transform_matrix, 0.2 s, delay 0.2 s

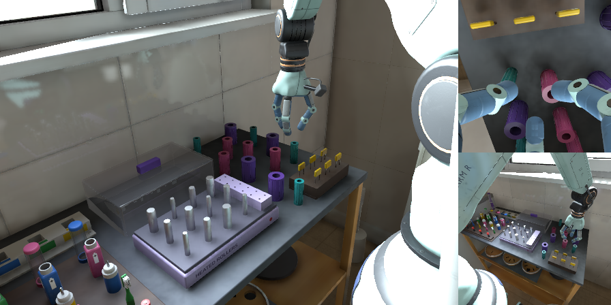R 434 -260 891, -1 1 -100, 59 81 0, 36, tips 0 -26 146, 22 13 147, -22 13 147. Base. Camera -95 445 1272, 66 -60 -46, -69 -72 -5
matrix: -0.808 0.590 -0.012 0.434 0.590 0.808 0.010 -0.260 0.015 0.001 -1.000 0.891; gripper: 0.036; thumb: 0.000 -0.026 0.146; index: 0.022 0.013 0.147; middle: -0.022 0.013 0.147
base: 0.000 0.000 0.000

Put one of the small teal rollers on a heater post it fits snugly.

matrix: -0.746 0.666 -0.005 0.448 0.666 0.746 0.006 -0.296 0.007 0.001 -1.000 0.867; thumb: 0.000 -0.027 0.147; index: 0.023 0.013 0.147; middle: -0.023 0.013 0.147
